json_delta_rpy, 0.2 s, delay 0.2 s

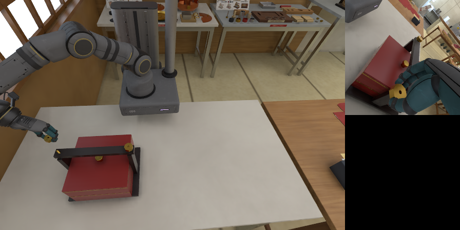R 370 -311 220, 0 0 -100, 25 97 0, 22, tips 12 21 104, 20 55 105, 5 56 106. Base. Camera 738 70 754, -63 9 -77, 10 99 4

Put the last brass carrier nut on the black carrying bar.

{"arm": {"position": {"x": 6.8, "y": 6.9, "z": 9.6}, "rotation": {"roll": 0.0, "pitch": 0.0, "yaw": 1.5}, "grip": 0.09}}
